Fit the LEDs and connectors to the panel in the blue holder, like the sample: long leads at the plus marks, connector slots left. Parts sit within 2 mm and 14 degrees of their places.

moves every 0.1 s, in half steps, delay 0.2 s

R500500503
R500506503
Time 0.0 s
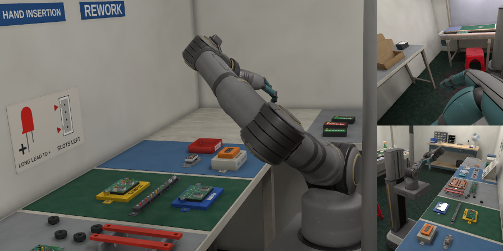C513 R534553554512560579595516473081t513490603i518589604m503590605e530554456

R500520503e500518500
R500538503e500536500
R500552503e500550500
R500558503e500554497
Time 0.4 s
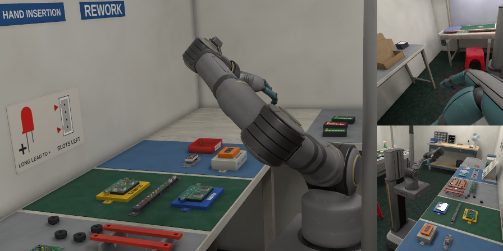C513 R534557554512560579595516472081t513490603i518589604m503590605e530557456

R499554502e500552497
R499546502e500548500
R500532503e499540504
hold
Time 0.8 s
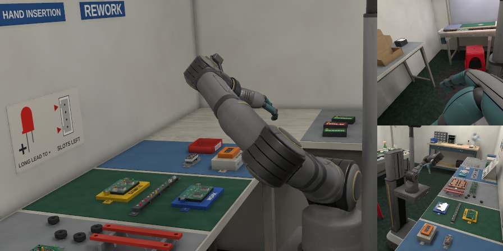C513 R534566554512560579595516473081t513490603i518589604m503590605e530566455

R500504503
hold
hold
hold
hold
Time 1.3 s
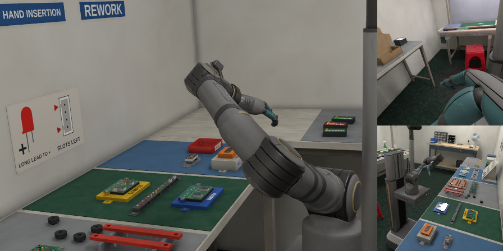C513 R534568554512560579595516473081t513490603i518589604m503590605e530569456

Ri499500500m500496500
Ri498500500m500476497
Ri496500500m501455480
Ri496500500m501455466
Rm501473462
Rm501490476
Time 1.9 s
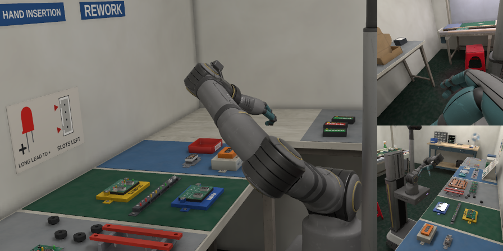C513 R534568554512560579595516473069t513490603i515589604m504554595e530569456

hold
Rm500499497
Rt500502501i500498501
R488510508t500507501i500493499m500500499
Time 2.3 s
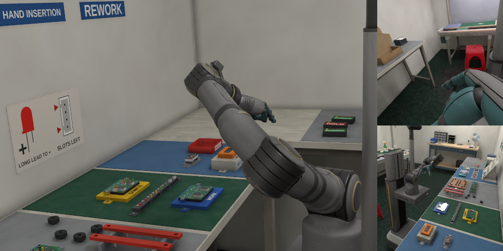C513 R534568554512560579595516473060t513490603i513588604m505537564e530569456

R477522515t500510498i500488494
R477522515t500512494i500487489
R487512510i500489488
Ri500490492
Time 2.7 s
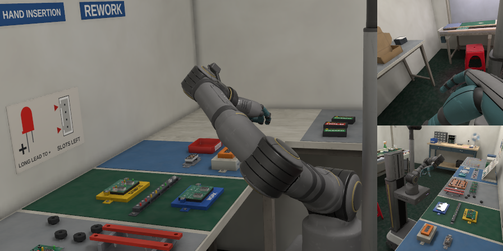C513 R532571555513560579595516472048t512496603i513576602m505536563e529569456

Rt497498492i501490496
Ri501491499
R500500503t498499488i501489500
Rt500507492
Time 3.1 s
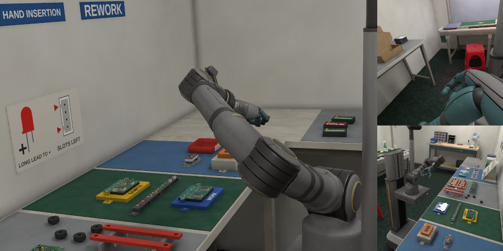C513 R531571555513560579595516472029t514507599i514562591m505536563e528569457

Rt501510495
R501500506t501510497i501496500
Rt500509499
Rt501510500i500498500
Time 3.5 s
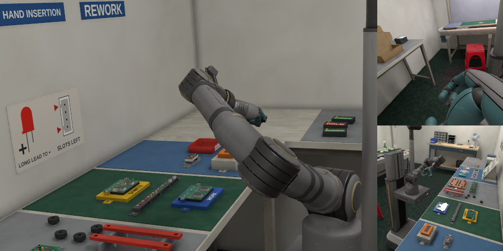C513 R531571556512560579595516473017t514516591i515554592m505536563e528569457

Rt501507500
Rt500502499i500495498m500500499
Rt500498500i500500499m500501500
Rt500502500i500501500m500501500
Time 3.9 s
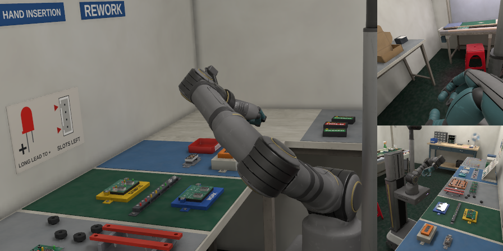C513 R531571556512560579595516473007t515524591i515551592m505536562e528569457

Rt500502499i500499499m500500501
R501502506497498497500t501509496i502492496m500500498
R503504513489492494500t500502500i500501501m500499500
R505508522481486489500t500504499i500498500m500500499
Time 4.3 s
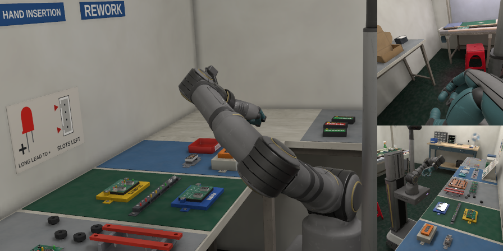C513 R531572556512560579595516473003t515527589i516548590m505537562e528569457

R509514533474480484500t500498502i499505503m500500501e515462520
R508520543465472479500i499503501e521450528
R507528550458464475500e527442536
R505536556451454472500e531436544
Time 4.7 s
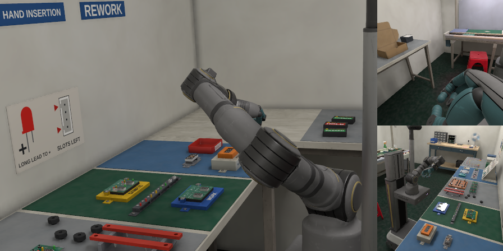C513 R532574560510568572598506480002t515529590i515550591m505537562e529565459

R501546561446444468500e537430552
R496554561440436466500e544428563
R489562561437426466500e552428572
R481570557436418468500e560432581
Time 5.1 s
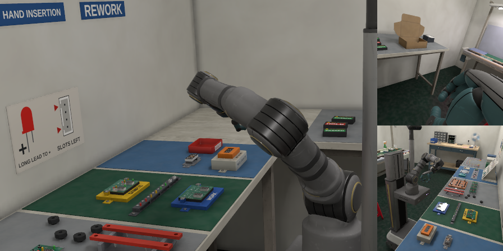C513 R532582570506588547598485516004t515527590i515552592m505537562e536551470

R469574553437408469500e566438589
R460578545439400470500e573448597
R448578537444392474500e579458602
R440574528450388479500e581468606
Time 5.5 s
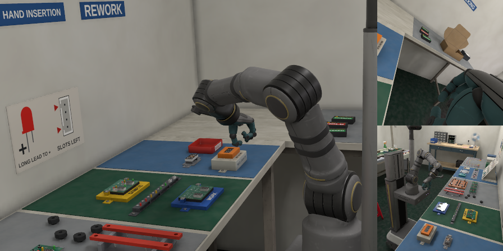C513 R528595578510599513570484569004t515527590i515552592m505537562e547540486

R429568519459386484500e581480606
R423558511466386490500
R418546505475388495500e577506601
R416534498484392500500e573516597
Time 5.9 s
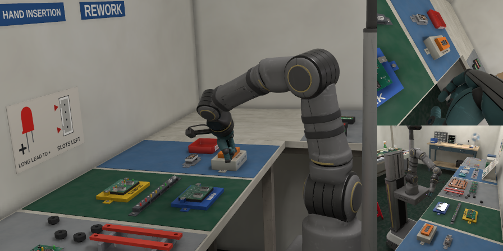C513 R517608581520598495508503600004t515527590i515552592m505537562e561535505

R419522495493398505500e568524587
R422508490500406510500e564530582
R430498491505416512500e558534571
R438492490510428513500e550534562
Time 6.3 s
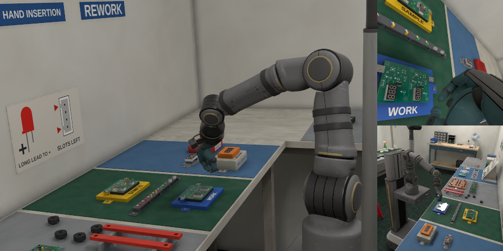C513 R502612580520598502447509584004t515527590i515552592m505537562e573539521

R448488491510440513500e542534553
R457486493510452513500e535530542
R468486494509464510500e526526532
R478490498506476508500
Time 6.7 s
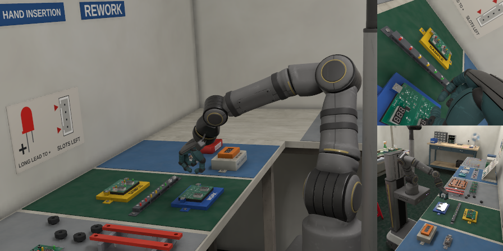C513 R492610579509599514418500557004t515527590i515552592m505537562e581545531

R488494498503488505500
hold
hold
R499500502500500500500
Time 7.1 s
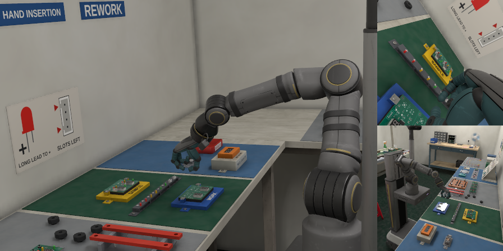C513 R489609579504598518412495548004t515527590i515552592m505537562e584547534

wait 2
R494502513
R487502531
R474500556
R465498580
R456498596
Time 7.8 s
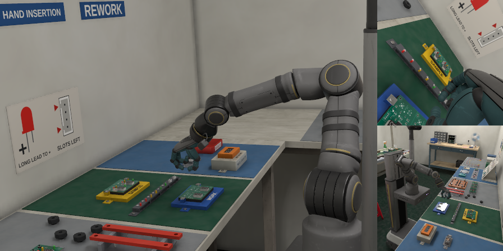C513 R488609582504598517413495548004t515527590i515552592m505537562e581549537

R453502607e447556570
R451512605e442564566
R457530599e443566559
R465560577e452560546
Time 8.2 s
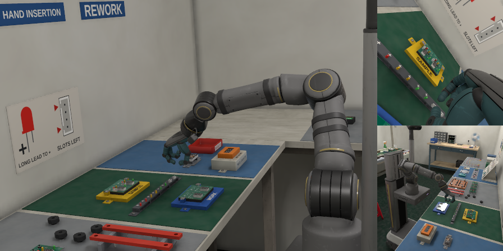C513 R480609599504598517412495548004t515527590i515552592m505537562e572558549

R477584556e463552535
R487578531e479536522
R494554513e493522512
R497524503
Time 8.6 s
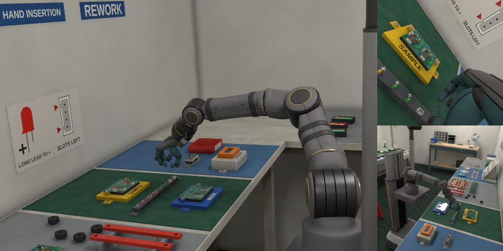C513 R475620612504598517412496548004t515527590i515552592m505537562e565568556

hold
R500502500
hold
hold
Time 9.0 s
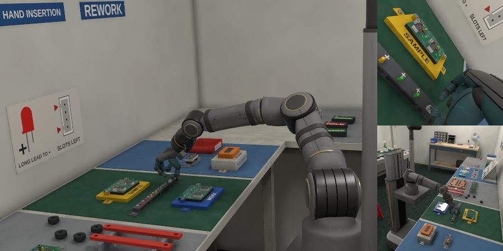C513 R474625613504598517412495548004t515527590i515552592m505537562e564569556

hold
hold
hold
R498498499
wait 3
R501510498
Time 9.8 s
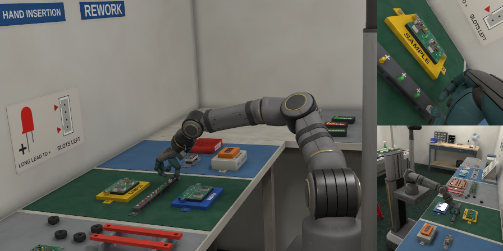C513 R474625612504598517412495548004t515527590i515552592m505537562e564569556

R504520498
R504524498
R501518498
R500510500
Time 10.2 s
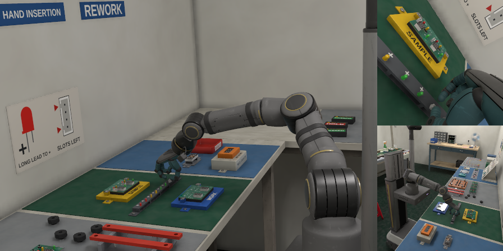C513 R474628612504598518412495548004t515527590i515552592m505537562e565569557

hold
R500502500
hold
hold
R500500500
hold
R502500501i500501501
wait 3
R499500502
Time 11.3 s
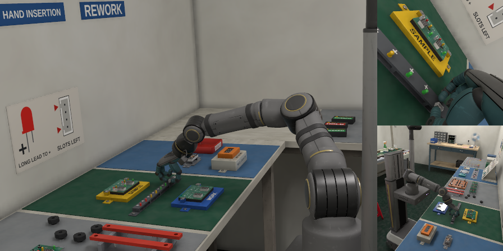C513 R475629612504598518412495548005t515527591i515552592m505537562e565569557

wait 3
Rt500505500i500495500
hold
Ri501495500
Rt500499499i501495500
Ri501495500
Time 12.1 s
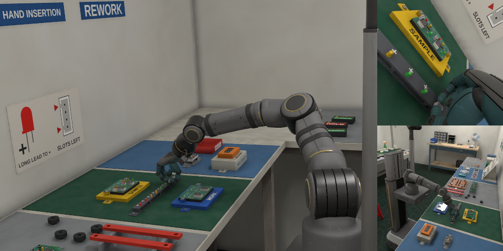C513 R475629612504598517412495548000t515530591i515547592m505537562e564569557

Rt500500499i499500500
Rt501504499i500499499m500500499
Rt500505498m500500497
R502498501t500505498i500497498
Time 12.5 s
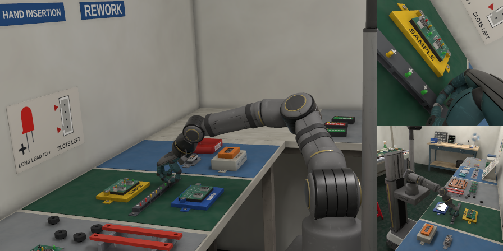C513 R474629612504598517412495548000t515529590i516545591m505537562e564569557

R500496500m500500497
Rm500500497
R500496500t501503499
Rt500502500i500498499m500500497
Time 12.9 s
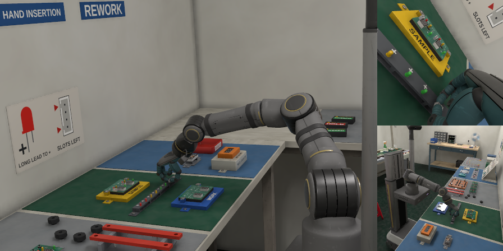C513 R475628612504598518412495548000t514531590i516545591m505537558e564569557

Rt500501500
Rm500500499
Rm500500501
R500496500
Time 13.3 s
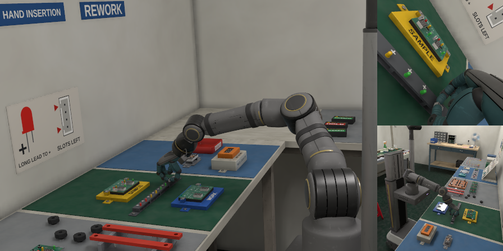C513 R475628612504598518412495548000t514530590i516545591m505537556e564569557

R500492500
R500488500
R500484500
R501478496500508500500
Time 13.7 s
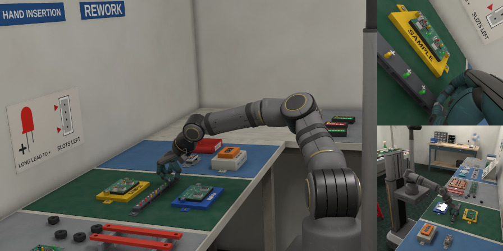C513 R475627612504598517412495548000t514530590i516545591m505537557e565569556

R505470488500522500500
R509470471501540498500
R517476454501560498500e475430445
R522484435501574498500e468428435
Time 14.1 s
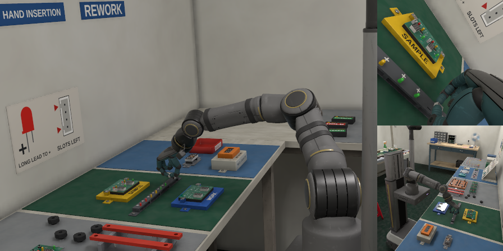C513 R475623611505598517416495555000t514530590i516545591m505537557e564566555

R530488426501582498500e464436434
R533492416501584498500e463446438
R536496410501584498500t501502499i501497499e464460447
R537500406501584498500t501503499e463476457
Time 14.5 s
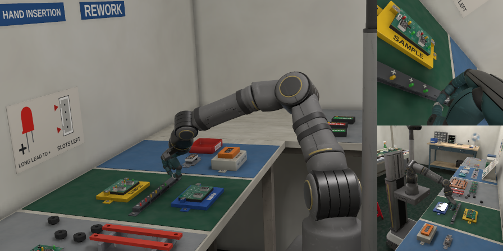C513 R480620598514598513453495588000t514530590i516545591m505537557e558551541

R538502407500584497500i501496498m500500499e462488468
R535504414500584497500t500504499e460500482
R531504425498584496500m500500498
R524508437498576496500
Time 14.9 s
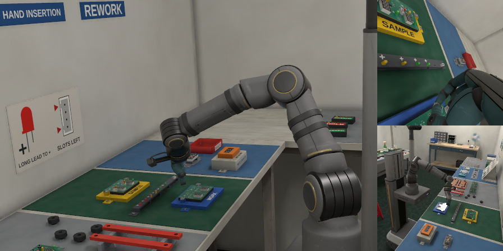C513 R487620582519598505503494600000t515530590i516545591m505537556e552548535

R517512454498562496500
R510516472497542497500
R506518487498522499500
R502516494
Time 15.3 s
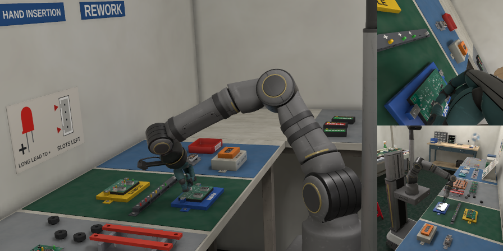C513 R491622572521598497541494591000t515530591i516545591m505537555e545550535

hold
hold
hold
hold
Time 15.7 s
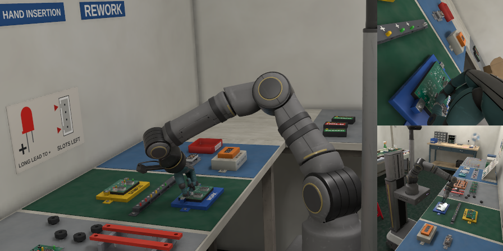C513 R491624571521598496544494590000t514530591i516545591m505537555e544551536

R502504501498504499500
R504508501500508497500
R502508501501508498500
R502504501
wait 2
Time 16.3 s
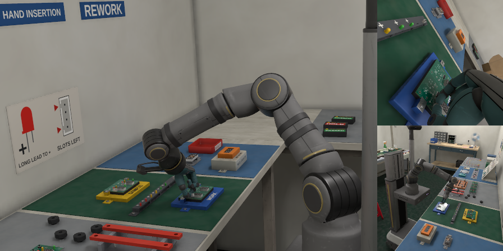C513 R491625571522598495548494588000t514531591i516545591m505537555e543552536

hold
R502506501486502501500
R502510501475502502500
R503512503476502501500
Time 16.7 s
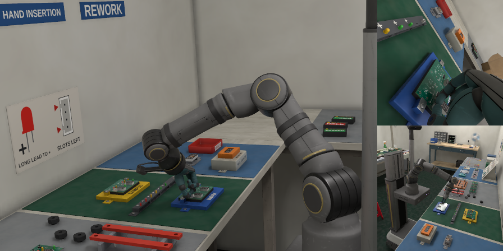C513 R491625571522598496548493588000t514531591i516545591m505537555e543552536

R502512501
R502508501
Rt501503499
hold
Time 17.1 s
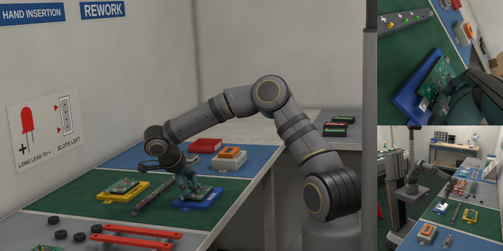C513 R492627571521596484549504587000t514530591i516545591m505537555e544554539

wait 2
R500496500e503502505
R500490500
R500490500
Rt501503499i500498499
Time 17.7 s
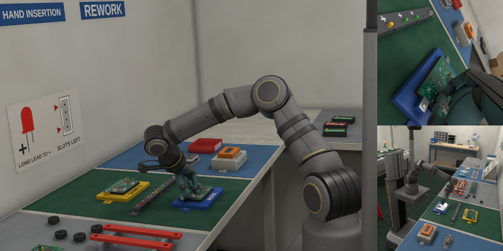C513 R492626571521596484549504587000t515530591i516545591m505537555e544554539

Rt501502499m500500501
Rm500500502
hold
hold
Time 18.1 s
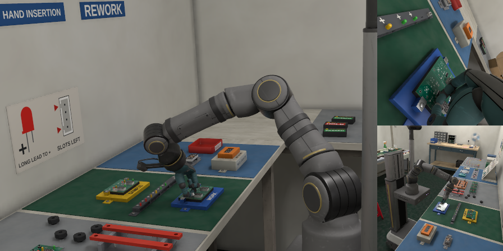C513 R492625571521596484549504587000t515530591i516545591m505537555e544554539

R500498500506498508500
R501500498514496517500
R501500498522494524500
R501500498524494525500
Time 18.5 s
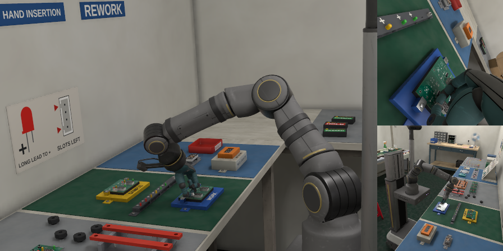C513 R492625571520597484548504587000t515530591i516545591m505537556e545553539

R500500500524494525500
R501500498522494524500
R501502498516496516500
hold
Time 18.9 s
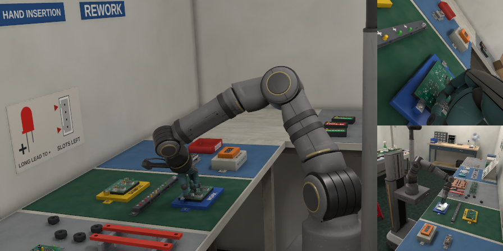C513 R491625571506600498545499589000t515530591i516545591m505537556e550547533

R499500502503500503500
hold
hold
hold
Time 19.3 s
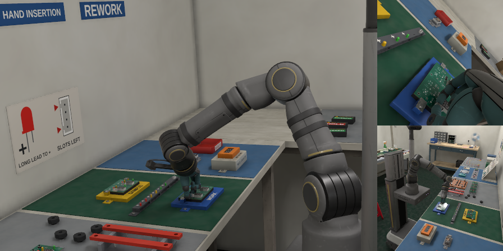C513 R491626571499600506544495590000t515530591i516545591m505537556e551545530

R500500503
R500502503
R499504502
hold
hold
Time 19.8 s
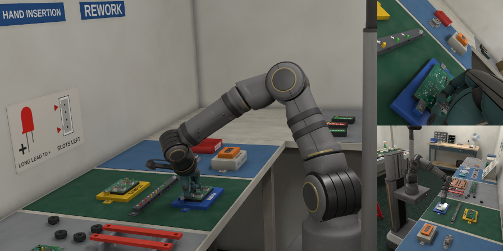C513 R491626572498600506544495590000t515530591i516545591m505537556e551545530

hold
R502502501
hold
hold
